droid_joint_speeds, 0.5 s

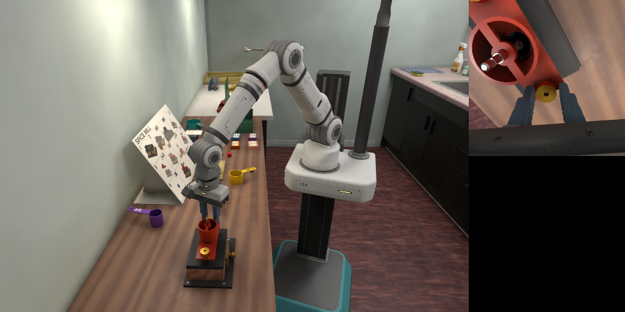R joints 28 36 96 0 48 160, 563 -263 113, 0 0 -100, -13 -99 0, 31. Torso joints 545. Base. Camera 1231 90 704, -83 -33 -45, -36 93 -2

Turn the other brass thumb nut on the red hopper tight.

[0.00, 0.00, 0.00, 0.00, 0.00, -2.19, 0.72, 0.000, 0.000, 0.000, 0.000]
